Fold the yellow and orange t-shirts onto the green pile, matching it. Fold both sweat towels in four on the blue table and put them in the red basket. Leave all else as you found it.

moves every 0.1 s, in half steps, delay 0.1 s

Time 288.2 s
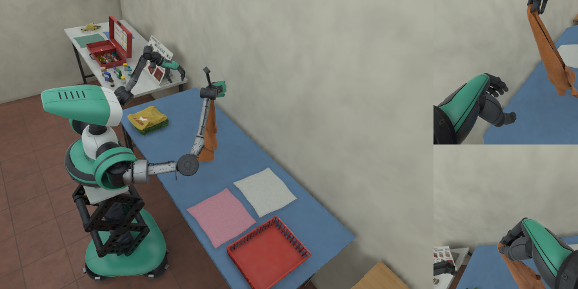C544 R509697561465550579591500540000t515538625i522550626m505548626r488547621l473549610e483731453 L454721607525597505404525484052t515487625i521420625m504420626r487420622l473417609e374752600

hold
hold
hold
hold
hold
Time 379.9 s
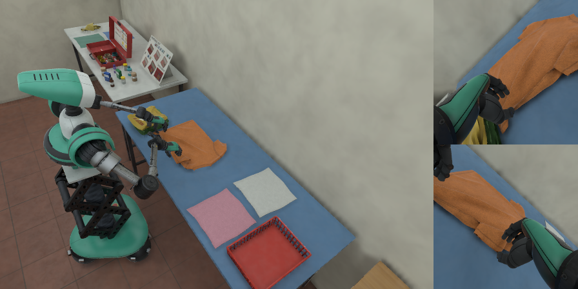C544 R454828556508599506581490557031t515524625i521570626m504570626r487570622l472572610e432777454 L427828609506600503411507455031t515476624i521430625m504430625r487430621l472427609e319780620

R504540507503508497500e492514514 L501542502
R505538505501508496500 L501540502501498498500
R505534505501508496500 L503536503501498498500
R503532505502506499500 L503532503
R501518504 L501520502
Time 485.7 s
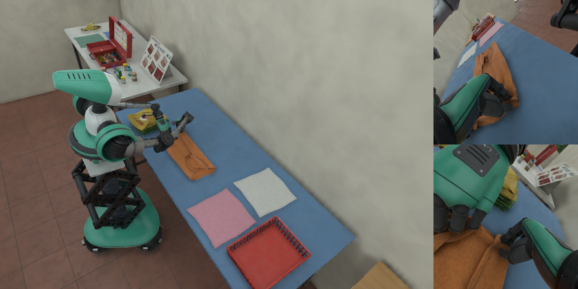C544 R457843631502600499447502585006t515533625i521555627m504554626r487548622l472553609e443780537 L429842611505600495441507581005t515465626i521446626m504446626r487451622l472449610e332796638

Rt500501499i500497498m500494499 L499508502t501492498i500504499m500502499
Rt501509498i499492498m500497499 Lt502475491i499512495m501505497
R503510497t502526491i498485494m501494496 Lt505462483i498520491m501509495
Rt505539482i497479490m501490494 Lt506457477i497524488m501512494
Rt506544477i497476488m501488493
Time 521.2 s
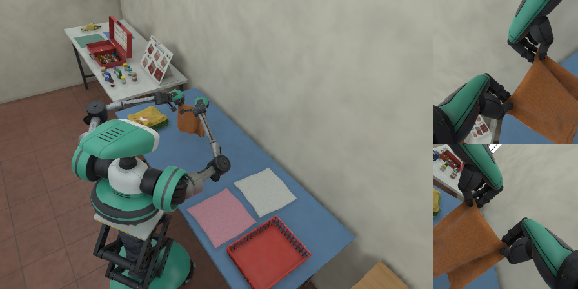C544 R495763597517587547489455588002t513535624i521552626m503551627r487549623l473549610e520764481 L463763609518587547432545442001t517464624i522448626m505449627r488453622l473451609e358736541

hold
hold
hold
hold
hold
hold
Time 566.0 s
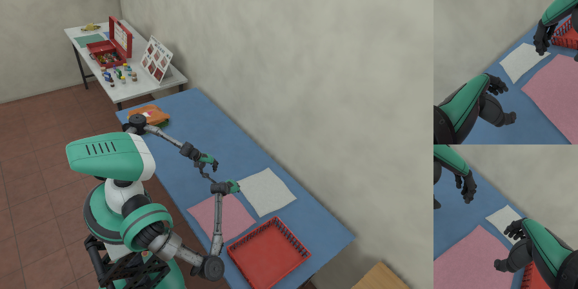C544 R534799463499599512568492573056t515511625i521582626m504582625r487583622l472585610e511785360 L508800499510599495407507463047t515483624i521423626m504419625r488417622l473423609e409755542

R490530437494502498500t500510500i500489500m500488500r500488500l500490500 L475530452503496503500t500498500i500506500m500510500r500512500l500504500e519508492
R490532437496502499500t500508500i500495500m500495500r500494500l500497500 L475532452505496503500t500498500i500503500m500505500r500506500
R489534439496502499500t500502500i500496500m500496500r500496500l500497500 L477534453505498503500i500502500m500499500r500504499
R487538439494502498500t500503500l500497500 L477538455503498503500t501488498i500507499m500502500
R487538441494502498500t500505499i500495499m500497499 L476538457503496503500t500501500i500501500m500500501
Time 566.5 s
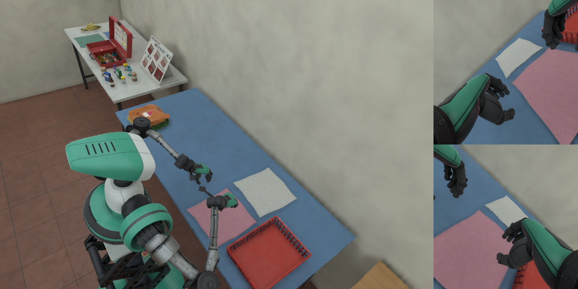C544 R531808447501600508569493572035t515521625i521571626m504571625r487572622l472575610e505780342 L502809487508600499408507461031t515476624i521432625m504428625r488428621l473427609e414759539

R486540443497502497500t500501500i500499500m500499500 L476540457505496503500t500493499i500503499m500504500
R487540447497502497500i500501500 L478540457505496503500t499504501i500496500m500501500
R487540447496502499500t500499500m500501500 L479540461503496503500e527518484
R488540451496502499500 L480540466501498502500
R487542455496502499500 L482540468
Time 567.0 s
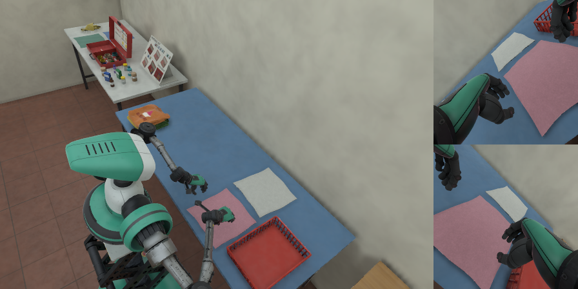C544 R528818433504600505570494571032t515523624i521570625m504570625r487571622l472574610e500766328 L496819477505600502410506458032t515476624i521430625m504430625r488429621l473427609e421765535

R488542460498502499500 L483540471
R487542462500502500500 L484540473500498500500
R488544466499502502500 L484542475
R490544468499502502500 L485542477500498500500
R491544471 L487540480e510520486
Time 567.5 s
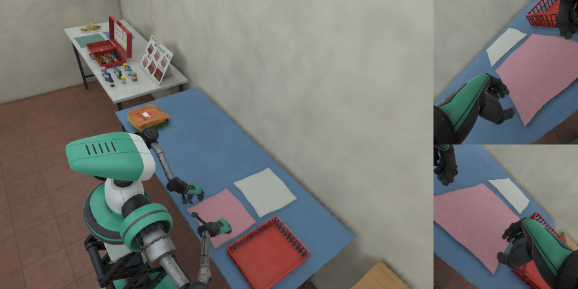C544 R525829424504600504571495570032t515523624i521571625m504571625r487571622l472574610e498755324 L492830470505600502410505457032t515477624i521429625m504430625r488429621l473427609e423772532

R490540475 L488536482e510516486
R492526483 L492524490
hold
hold
hold
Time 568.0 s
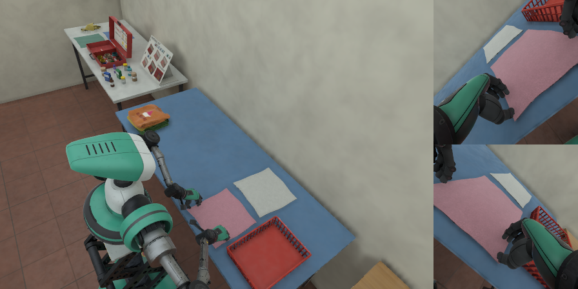C544 R524835420504600504572495570032t515523624i521571625m504571625r487571622l472574610e498752324 L490835468505600502410505457032t515477624i521429625m504430625r488429621l473427609e424774530

R500506500 L500506500
R501514498500502500500 L501512498
R499520498 L501518498502498501500
R497520497 L501518498
R497518497 L500518500
R499516498 L501516498
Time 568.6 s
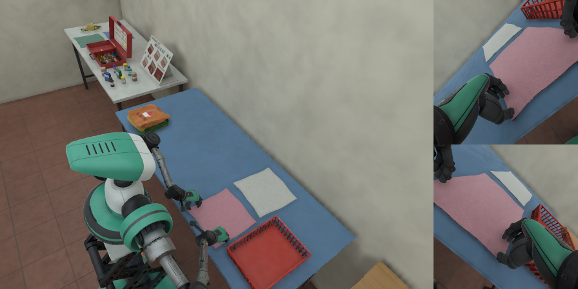C544 R524839420504600503572495569032t515523624i521571625m504571625r487571622l472574610e497756324 L491839467505600503410505456032t515477624i521429625m504430625r488429621l473427609e424776529

R498510499 L500510500
L500504500
hold
hold
R500500500 L500500500
R502502501 L500504500
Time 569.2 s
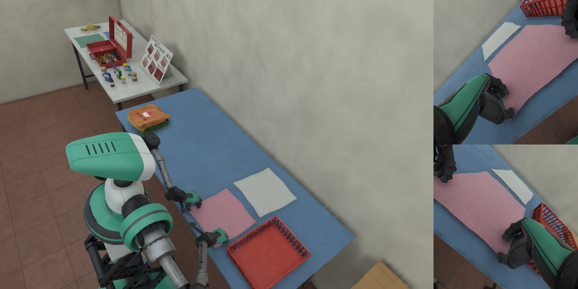C544 R524841419504600503572495569032t515523624i521571625m504571625r487571622l472574610e497757324 L491841467505600503410505456032t515477624i521429625m504430625r488429621l473427609e424777529

R502506501 L500506500
R500506500 L500506500
R498506499 L500506500
R500506500 L500508500
R499506502 L500508500
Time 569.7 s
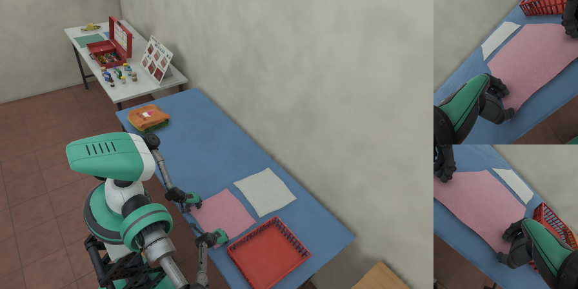C544 R524842419504600503572495569032t515523624i521571625m504571625r487571622l472574610e497759324 L491842467505600503410506456033t514477624i521429625m504430625r488429621l473427609e424778528

R499506502 L500508500t501500500
R500506500
hold
Rt501499501m501500501
Lt502500500
hold
Ri501500500
hold
R502506501t500505500i500496500m500495500r500494500l500496500 L501506502t501496501i500504501m500505500r500504500l500505500
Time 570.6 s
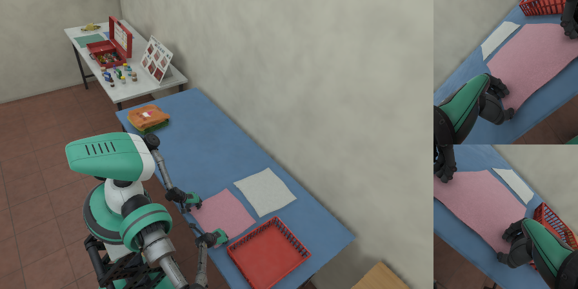C544 R524843420504600503572495569031t515524625i521570625m505570625r487571622l472573610e496760324 L491842467505600503410505456032t514477624i521429625m504430625r488429621l473427609e424778528

R504506501 L503506503i500504500
R505506503t500506500i500495500m499495500r500494500l500495500 L505506503i500505500m500505500r500504500l500505500
R505506503t500505500i500495500m499495500r500494500l501494500 L505506503t501494500i500506500m500506500r500504500l500505500
R505504503t501505500i500495500m500495500r500494500l501494500 L507506504500500500500t501493500r500504500l500505500
R505506503t501505500i500495500m500495500r500494499l500494499 L507506506t501493500i500506500m500506500r500504500l500505500
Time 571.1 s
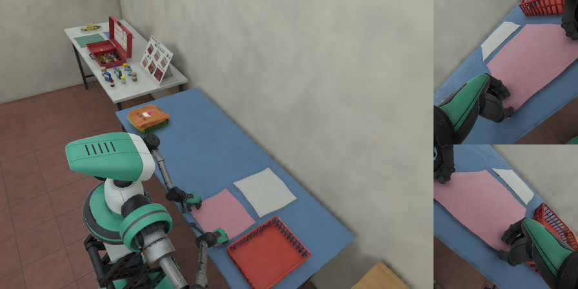C544 R525843421504600504572495569016t515531625i521562625m504562625r487560622l473564610e496761324 L492842468504600502410505456019t515472625i521438626m504438626r488436621l473436609e424778528

R505506503t500505500i500495500m500495500r500494499l500494499 L507506506t501493499i500507499m500506499r500504500l500505500
R505506503t500505500i500495500m500495500r500494500l500495500 L505506505t500492499i500506499m500506499r500504500l500505500
R506506502t500506500i500495500m500495500r500495500l500496500 L505506503t500492499i500506500m500506500r500504500l500506500
R506506502t499506500i500495500m500495500r500495500l500495500 L505504503m500505500r500504500l500506500
R504506501t499506499i500495500m500495500r500495500l500495500 L503504503t500494500i500505500m500505500r500504500l500506500
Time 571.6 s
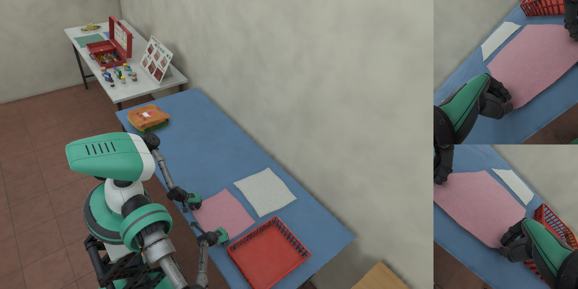C544 R526843422504600504572495569005t516536626i521556626m504555626r487552622l472556609e496763324 L493842468505600502410505456005t515466625i521446626m504446626r488442621l472445610e424777528

Rt499502499i500494500m500494500r500495500l500495500 L501506502t500493499i500506499m500506499r500504500l500506500
R502506499i500493499m500494500l500495500 Lt500497499i500506499m500506499r500504500l500505500
Ri500492498m500493499l500495500 Li500506499m500506499r500504500
Rt501512497i499493498m500497498 Lt501480493i499508496m500505497r500508500
Rt502529489i498486494m501494496 Lt503465486i498515493m501508495
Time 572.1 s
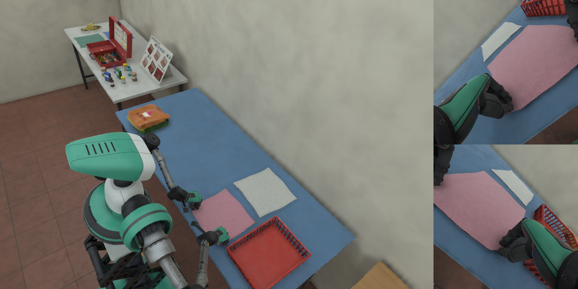C544 R526842422504600504572495569001t515535625i521552626m504551626r487547622l472549609e496763324 L494842469505600502410506456000t516465625i520451625m504450625r488451622l472451610e424777528

Rt505542480i497479490m501491494 Lt505454476i498520489m501510493
Rt506543476i498475487m501489493 Lm501511494
Rm501489494 Li500521489
Rt506542476 Lt506469481
hold
Ri497473487 L502504501i497523488
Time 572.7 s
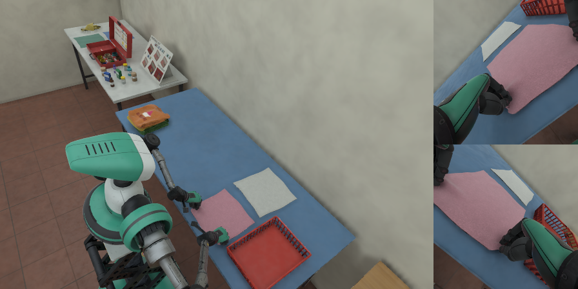C544 R526843422504600504572495569000t515538625i522554627m502549625r487547622l472549609e496763324 L493843469505600503410505456000t514451621i522449626m503455623r488453621l472451610e424777528

Rm503489495 Lt507469481
R502500499 L502498501
R504486501t505543476m503489494 L503486503m502507497
R506476502i496473486 L505476503
R507472504 L507472504
R509472506t504537478i496478488m498487493 L509472506t506470481m502507496
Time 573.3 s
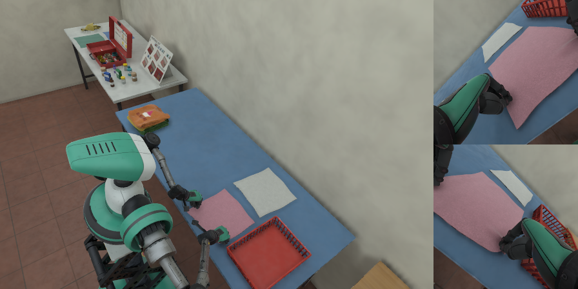C544 R527839422503600503572495569000t517544624i522549625m508551626r487547622l472549609e497761324 L494839469505600502410505456000t514450621i522449626m503455623r488453621l472451610e425776529

R510472509 L510472509
R512472509 L512472509
R516472510i496477488 L516472510t502490496i498510496m500499499r500496500l500496500
R519470513 L519470513t502489495i498511495m500500499e505478505
R523470514 L523468516t502487495i498513495e507476506
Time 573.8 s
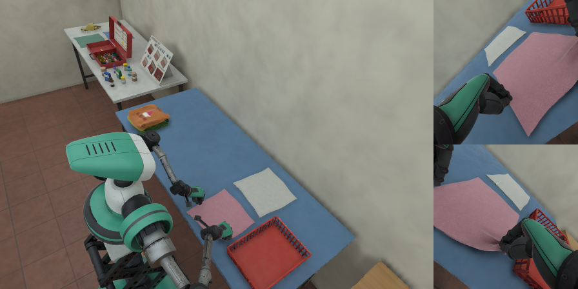C544 R531831425503600504572495569000t515545623i522550626m504551626r487547622l472549609e498760325 L499831472504600503410505456000t515451622i522447626m504454623r488450621l473447609e425772530

R526470517 L526470519t502486493
R532472521 L530472520t501492495i498510496m500500501
R535472524499500498500 L533472523t500501499i498506498m500498501
R538476527 L537476524t499505501i499503500m500497502
R531482523 L530484520t499503500
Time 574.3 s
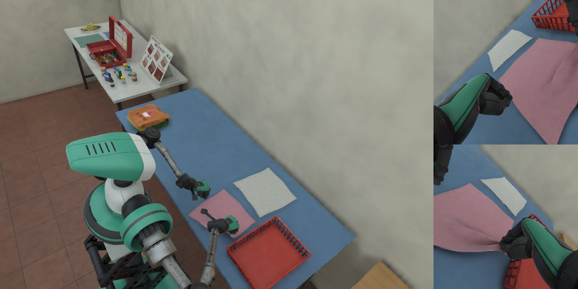C544 R539824431504600503572495569000t515545623i522550626m504551626r487547622l472549609e500768329 L507824478504600503410505456000t515453622i523446627m504454624r488449621l472447610e426768531

L516492510t499503500m499496502
hold
hold
Lt499502500
R500500500 Lt499501500i500501500
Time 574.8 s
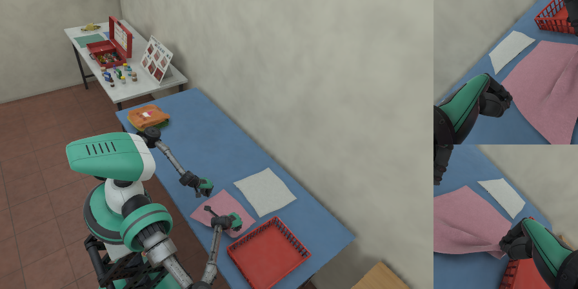C544 R540823432504600503572495569000t515545623i522550626m504551626r487547622l472549609e500770330 L508823479505600503410505456000t514456622i522449626m503451625r488449621l472447610e427767531

hold
L500502500
hold
Li500501500
Lt500499500
Lm500501499
L499500498r500499500
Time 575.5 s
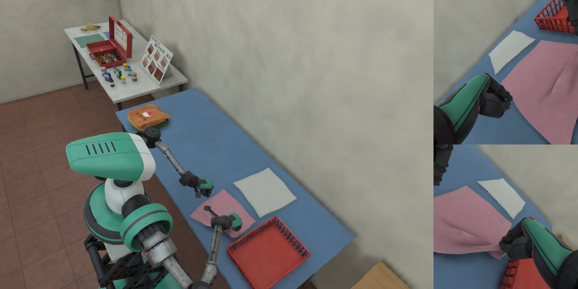C544 R541823432504600503572495569000t515545623i522550626m504551626r487547622l472549609e500770330 L508824479505600503410505456000t514457622i523449626m503450625r488449621l472447610e427768531

L492500490500496500500t500506501i501494501m500495500r499494501l499495500
L483500479500492500500t500517502i500484502m499484502r500488501l499485501e513502491
L479504470500488500500t500524502i501479502m499477502r500478501l500483500e516506488
L480506468500488500500t500519501i500479500m501486500r500484500l500486500
L479510470500486500500i499486498m502490499r500489499l501491499
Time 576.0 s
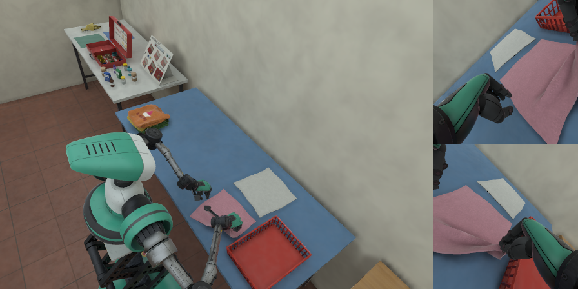C544 R541823432504600503572495569000t515545623i522550626m504551626r487547622l472549609e500770330 L504825473504600503414505450033t514478624i523431629m502430627r487429622l472429610e429769529

R500500500 L477514469500484500500t501504500i499491498l501494499
L477518469500484500500t501501500i499497498
L482518468500484500500l500498500
L484520473500486500500t501499501i499502499
L486524476500488500500t501499500
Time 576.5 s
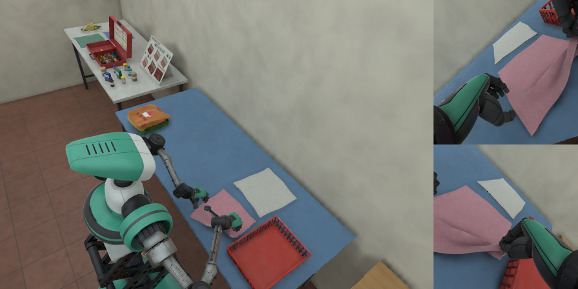C544 R541823432504600503572495569000t515545623i522550626m504551626r487547622l472549609e500770330 L499829466504600503421505438042t515482624i521425626m504425626r487425621l473423609e434775523

L487528480499488502500e514516479
L491530481499488502500
L492528483500490500500
L493528486500492500500
L496518493
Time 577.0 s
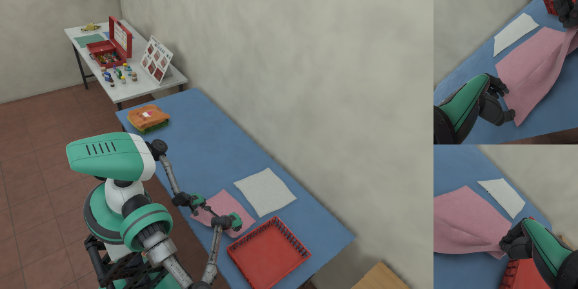C544 R541823432504600503572495569000t515545623i522550626m504551626r487547622l472549609e500770330 L497836461504600503428505431041t515481624i521426626m504425626r487425621l473423609e436780518

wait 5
L500498500
hold
hold
L500498500
hold
L500502500
L500510500501504498500
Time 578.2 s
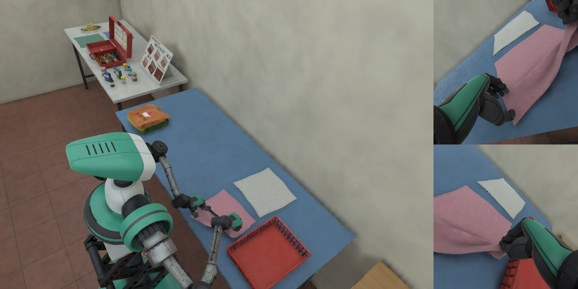C544 R541823432504600503572495569000t515545623i522550626m504551626r487547622l472549609e500770330 L497837461503600503428505431041t515481624i521426626m504425626r487425621l473423609e436780517

L500518500501506498500
L499518502502508501500
L500514500
L500508500500502500500
hold
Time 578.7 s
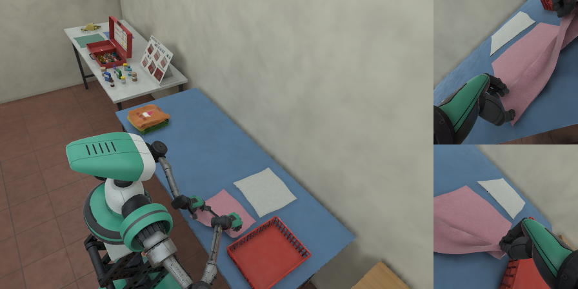C544 R541823432504600503572495569000t515545623i522550626m504551626r487547622l472549609e500770330 L497841461504600504425505434041t515481624i521426626m504425626r487425621l473423609e435781517

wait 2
L500500500
L500504500
L500506500
L500508500
L500508500
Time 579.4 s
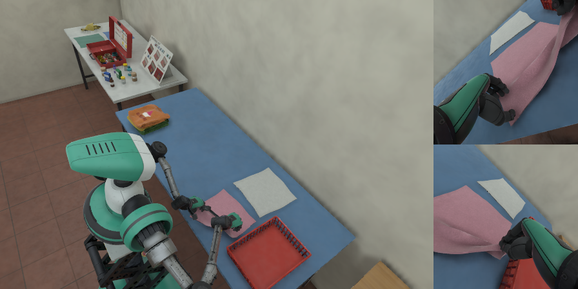C544 R541823432504600503572495569000t515545623i522550626m504551626r487547622l472549609e500770330 L497842461504600503425505434041t515481624i521426626m504425626r487425621l473423609e435782517

L500508500
L500508500
hold
hold
Lt501500501
Lm500500499
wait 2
